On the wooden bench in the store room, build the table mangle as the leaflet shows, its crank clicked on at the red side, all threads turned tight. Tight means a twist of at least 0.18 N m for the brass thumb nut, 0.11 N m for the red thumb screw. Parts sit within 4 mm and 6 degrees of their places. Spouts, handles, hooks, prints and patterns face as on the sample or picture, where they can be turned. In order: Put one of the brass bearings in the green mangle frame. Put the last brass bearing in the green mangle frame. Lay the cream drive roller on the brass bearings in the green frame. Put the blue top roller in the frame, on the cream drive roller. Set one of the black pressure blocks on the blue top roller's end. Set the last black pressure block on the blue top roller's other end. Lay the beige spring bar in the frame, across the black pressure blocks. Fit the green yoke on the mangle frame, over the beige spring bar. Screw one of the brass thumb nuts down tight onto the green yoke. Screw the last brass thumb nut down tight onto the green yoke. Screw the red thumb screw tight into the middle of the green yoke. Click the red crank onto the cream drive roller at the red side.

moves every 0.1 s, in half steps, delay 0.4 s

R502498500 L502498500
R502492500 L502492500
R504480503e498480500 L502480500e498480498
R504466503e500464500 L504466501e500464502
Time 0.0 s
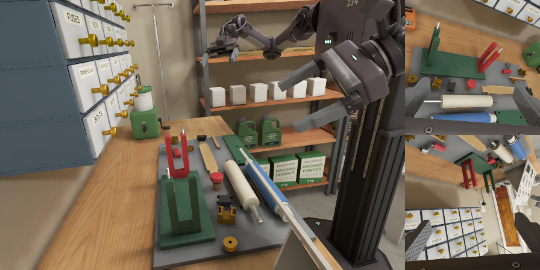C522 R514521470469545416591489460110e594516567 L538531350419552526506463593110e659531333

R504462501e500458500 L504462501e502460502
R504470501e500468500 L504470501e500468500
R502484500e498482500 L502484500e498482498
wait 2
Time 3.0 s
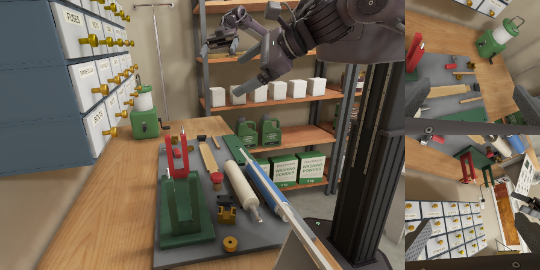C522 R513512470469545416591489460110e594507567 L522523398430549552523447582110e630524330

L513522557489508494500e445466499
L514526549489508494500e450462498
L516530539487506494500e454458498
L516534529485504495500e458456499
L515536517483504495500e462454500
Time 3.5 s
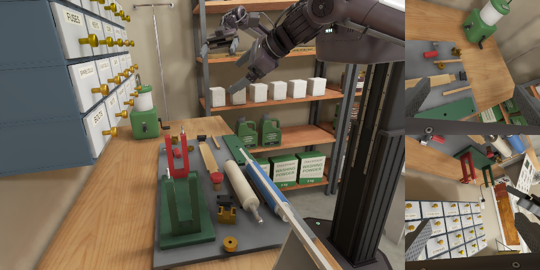C522 R513512470469545416591489460110e594507567 L523527418438556555528451582110e614518329

L513538506483502495500e463452502
L511538496482500497500e469452503
L509538485480498497500e474454498
L508536479482496497500e475448504
L507534473482494499500e479450503
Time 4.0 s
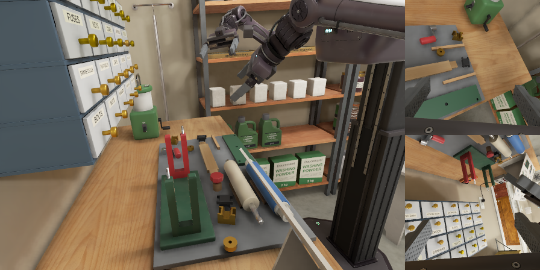C522 R513512470469545416591489460110e594507567 L526537427444567548530462587110e602506329

L504532466482494499500e484456501
L503528460482494499500e488458502
L501524458484492499500e489460502
L499520457486492500500e491462503
L499518457486492502500e493468505
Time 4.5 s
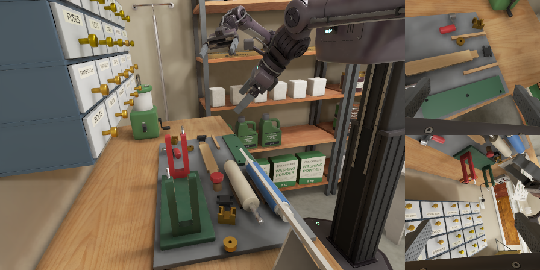C522 R513512470469545416591489460110e594507567 L527547422444576533526478594110e595492329

L499514457488492502500e497468504
L500510462490494500500e498474500
L500506465490494500500e497480504
L501506472492496501500e497480504
L502504478494496501500e495484503
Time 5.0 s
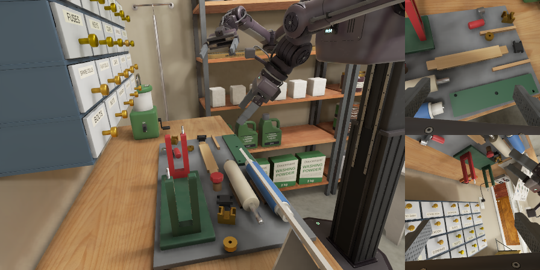C522 R513513470469545416591489460110e594507567 L526554410442579518519492598110e593481329

L501502484e498494500
L501500492e498496500
hold
hold
hold
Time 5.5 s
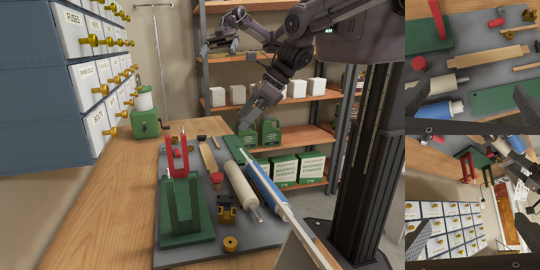C522 R513512470469545416591489460110e594507567 L526556403441580509514499599110e593475329

hold
L504498499
L507498497
hold
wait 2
B502504499
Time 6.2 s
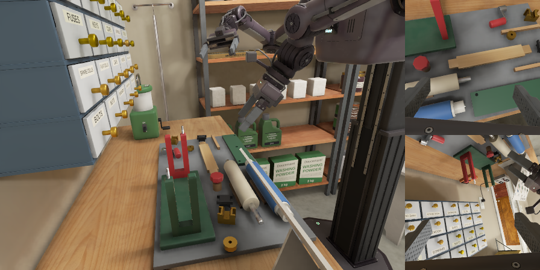C522 R513512470469545416591489460110e594507567 L526556402441580509514499599110e593474329

B506513498
B511526496
L500502490500500500500 B516537494
B521547492
B524552492
B525554492
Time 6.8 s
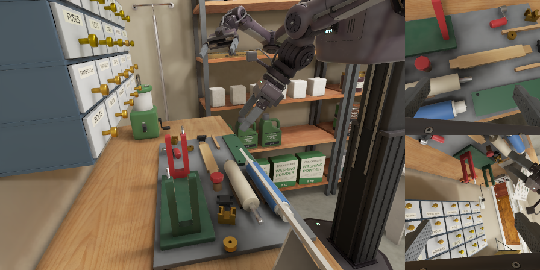C522 R513512468469544416591488460110e593507562 L525555400441580509515500599110e592475323

B524552491
L505496507 B521548491
B518540493
B513530496
B508519497
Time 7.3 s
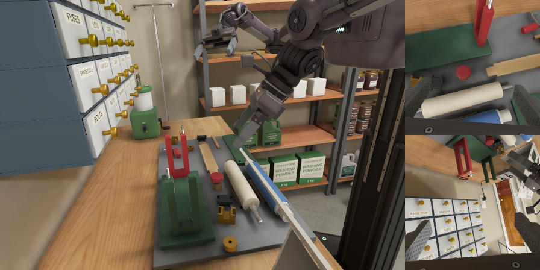C522 R507512440466545417590489457110e590507533 L517556372441580511518500598110e580475295

hold
hold
hold
hold
hold
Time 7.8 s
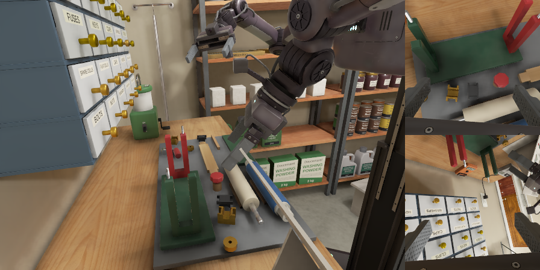C522 R503512424465545418589489455110e589508518 L512556355441580512520499598110e574474280

hold
hold
hold
hold
hold
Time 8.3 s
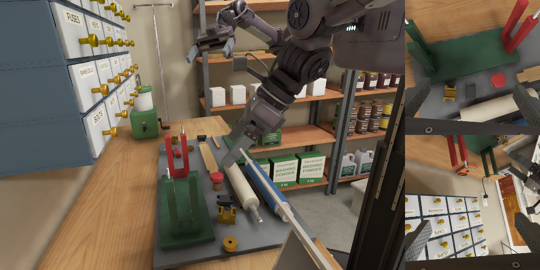C522 R503512426465545418589488455110e588507518 L512556357441580512520500598110e575474280

L503512494500500500460
L504528484500500500460
L505546472500500500460
L508562467500500500460
L508568465500498502460
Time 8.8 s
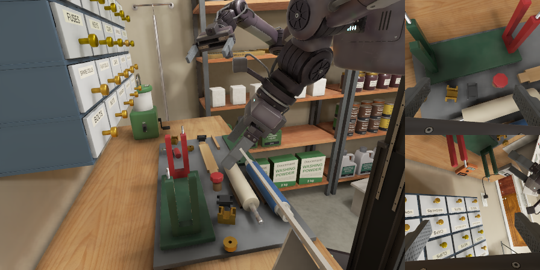C522 R503512426465545418589489455110e589507518 L512556357441580512520500598110e575475280

L506564466502498502465
L505550474
L506532485
L503514490e498498502
Le494492503
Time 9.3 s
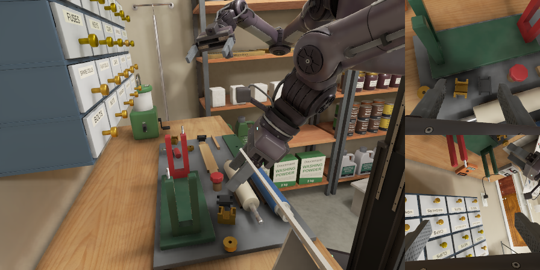C522 R503512426465545418589489455110e589507518 L513570350441580511519500598060e579481277

hold
hold
L498514502
L494528503498502500500
L490536501
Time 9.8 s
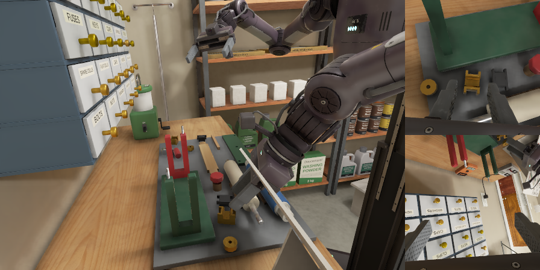C522 R503512426465545418589489455110e589508518 L513578346441580512519500598040e581484275

L490536503
L492530503
L494522501
L498512498
hold
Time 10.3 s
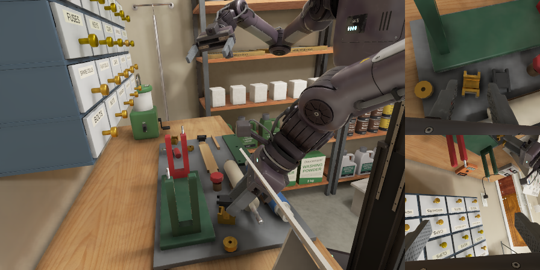C522 R503512426465545418589489455110e589508518 L511583347441580511520501598040e578486277

hold
L502498500500500500460
L502498500
hold
hold
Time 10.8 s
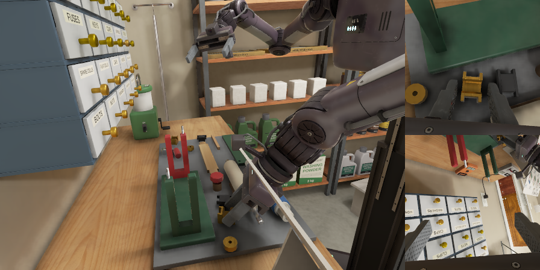C522 R503512426465545418589489455110e589508518 L509589347441580511520501598040e576489279

hold
hold
L502496498
L502482498
L502462500
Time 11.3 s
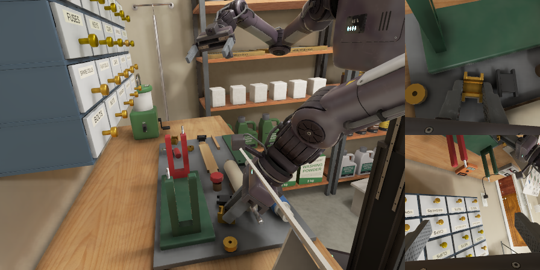C522 R503512426465545418589489455110e589508518 L509589347441580511520501598025e576489279

L502444500
L500432496
L499428494500496500500
L497426492500492498500
L492420485500486498500e498462500
L482412478500478500500e489460505
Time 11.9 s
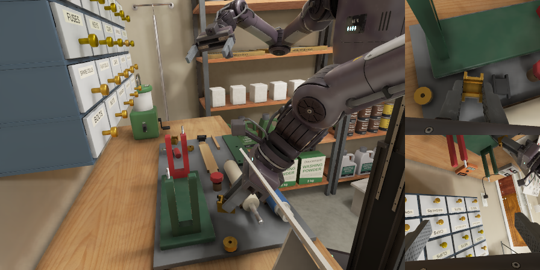C522 R503512426465545418589489455110e589508518 L509580347441580511520501598025e578486278

L465416474500474500500e482464514
L449424472500474500500e471464523
L435438473500474502500
L430454476498476502500
L446476482498482502500
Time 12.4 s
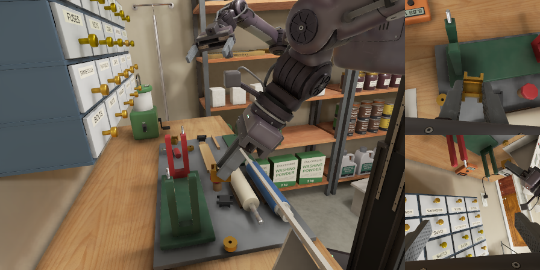C522 R503512426465545418589489455110e589507518 L504556342441581502504500600025e579475277

L469494491500490502500
L490500495
L500498496
hold
L504500498500498500500
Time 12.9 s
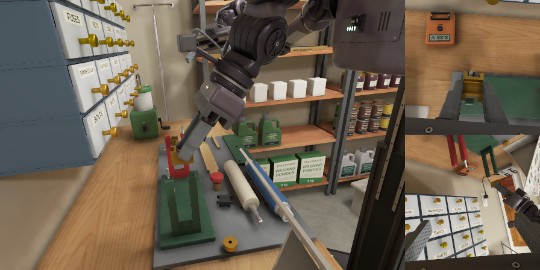C522 R503513426465545418589489455110e589508518 L489546337441580491486501599025e572470283

hold
L502498500
L502498500
L502506498502500502500
L502518498
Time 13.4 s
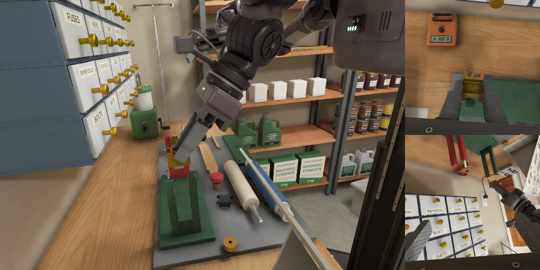C522 R503512426465545418589489455110e589508518 L489546337441580490484500599025e571470284

L504526498502500502500
L502528498
L502522498
L504516500
L504514500
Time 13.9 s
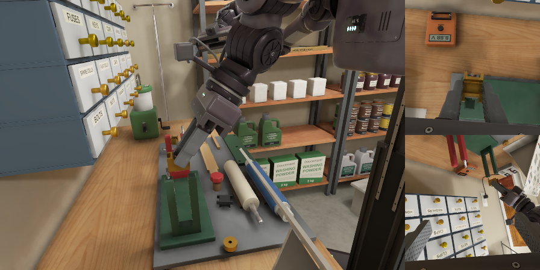C522 R503512426465545418589489455110e589508518 L488550337440580491484499599025e571472284

L504514498
hold
hold
hold
L504506498
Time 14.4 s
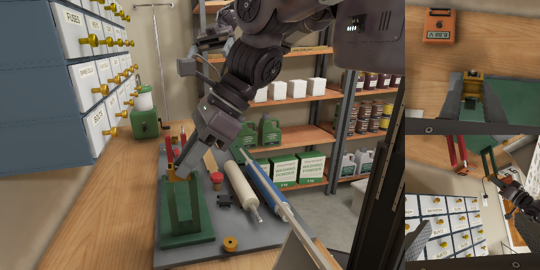C522 R503512426465545418589489455110e589508518 L488554337439579491484499599025e570474284

L504498498
L504498496
L504502496
L504508496
L504508498e496500504
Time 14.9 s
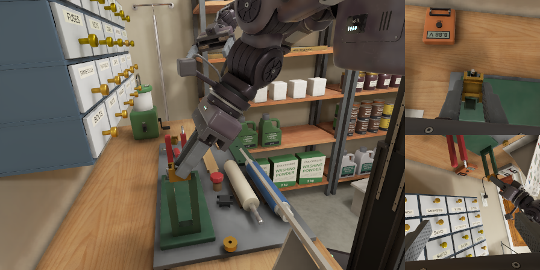C522 R503513426465545418589489455110e588508518 L488554337440579491484499599025e570474284

L502504498e498496504
L502500500
hold
hold
L502514498
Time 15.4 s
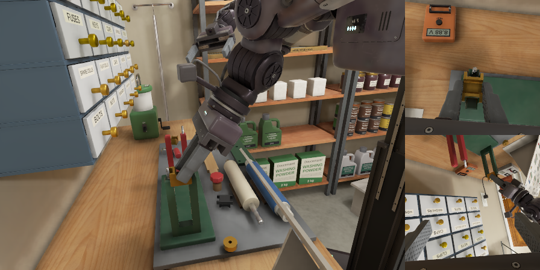C522 R503512426465545418589489455110e589508518 L488556336440579491484499599025e570475284

L502532498
L502544498
L502550498
L504554498
L504552498
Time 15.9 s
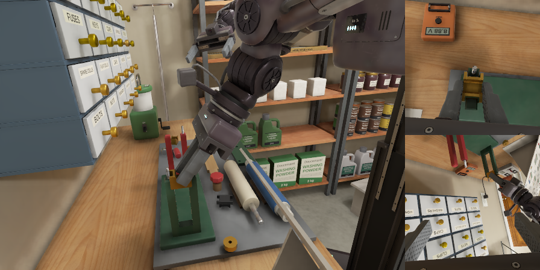C522 R503512426465545418589489455110e589507518 L488558336440580491484499599025e570475284

L504550498
L504548498
L502534498
L502518498e491502509
L504508498e493498507
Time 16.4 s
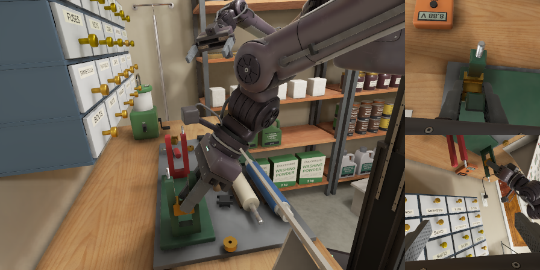C522 R503512426465545418589489455110e589507518 L488575336440580491484499599025e568483286

Le498502504
hold
hold
hold
hold
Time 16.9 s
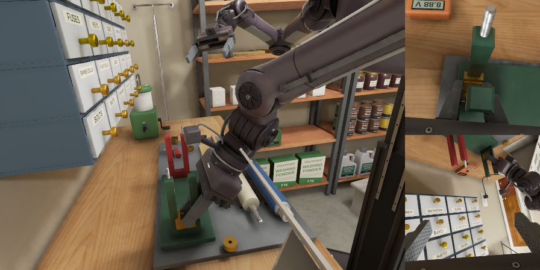C522 R503512426465545418589489455110e589507518 L488580336440579491484499599025e567485287

R502500496
R503502494500498500500
R501504492498496500500
R501508490498494498500e484500496
R501510486500494498500e480500496
R500512484498494500500e480498496
R500514484498492500500e480496496
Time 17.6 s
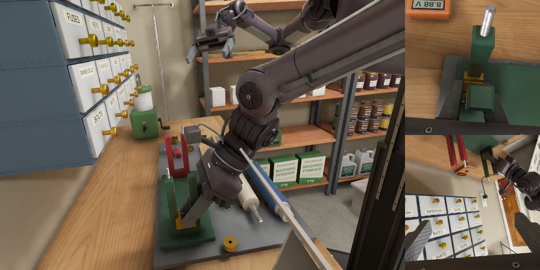C522 R503513425465545417589488456110e588507518 L488580336440579491484499599025e567485287

R498516482498490498500
R498518482500490498500
R498520482500490498500e475496493
R498524480500490498500e475494493
R498526482500490500500e473492493
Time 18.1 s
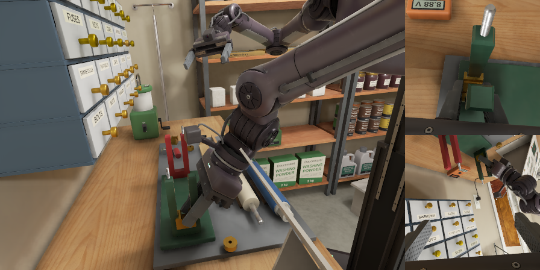C522 R501517421473544414592486464110e583507517 L488580336440579491484499599025e567485287

R496528483502488500500e471494491
R496532485502488498500e467490490
R496534485504490498500e469488491
R495538491506490501500e471488491
R494540495506490501500e471490489
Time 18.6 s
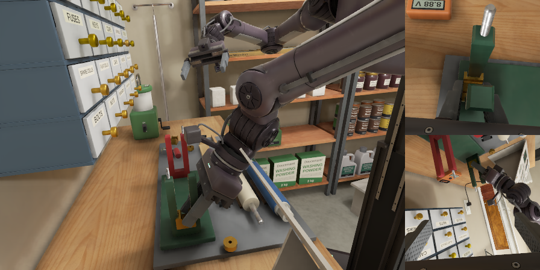C522 R500524416482544412595485473110e578505516 L488580336440579491484499599025e567485287

R494542501506490501500e471482491
R493542507508490501500e471480491
R491542513510494501500e473480491
R490542519510494501500e475480491
R487542527510494501500e477478491
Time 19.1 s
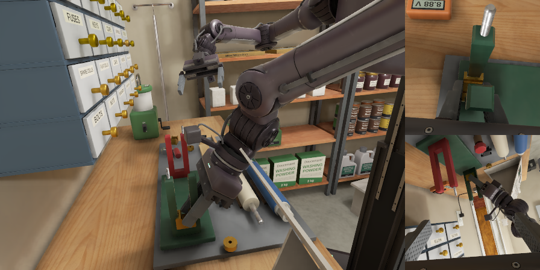C522 R497536414492549413598485483110e569500514 L488580336440579491484499599025e567485287

R487540531512494501500e479478490
R486538537512496503500e481478492
R487536543512498503500e482474496
R487532549514498503500e488472495
R485528551514498503500e487474493
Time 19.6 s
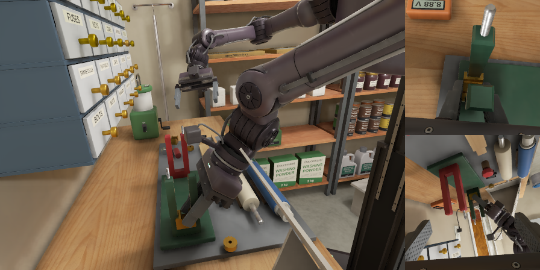C522 R493547420497556417598488488110e565495513 L488580336440579491484499599025e567485287

R486526553512500503500e490474495
R486522553512500505500e490478497
R486518555512500505500e492480495
R488514553510500503500e490482495
R491510549510500503500e492484495
